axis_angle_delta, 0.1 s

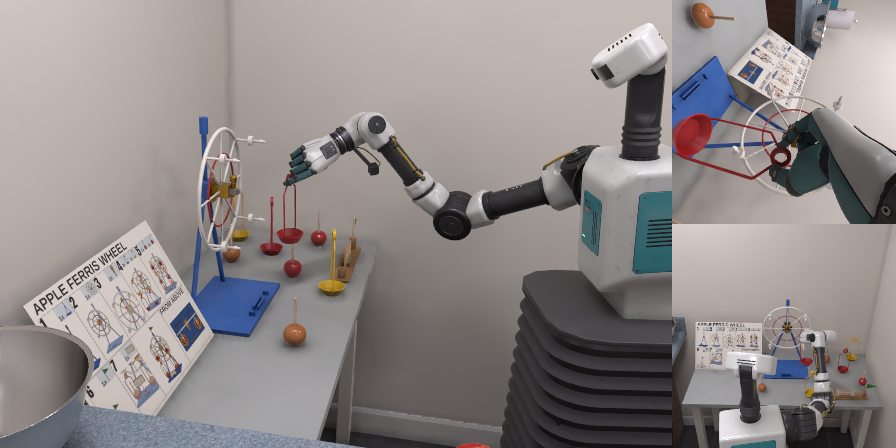R 695 -371 309, 78 -25 -58, 31 95 -1, 12, tips 16 28 124, 17 66 125, 7 45 63, -10 43 56, -22 42 51. Base. Camera 604 1148 738, -2 -94 -34, -100 0 4

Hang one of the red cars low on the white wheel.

position: 1.6 6.3 -2.1; rotation: 0.07 -0.21 0.98 2.1; gripper: 0.0; thumb: 0.4 3.1 -1.3; index: 0.3 -3.1 -1.3; middle: 0.0 0.0 0.0; ring: 0.0 0.0 0.0; little: 0.0 0.0 0.0
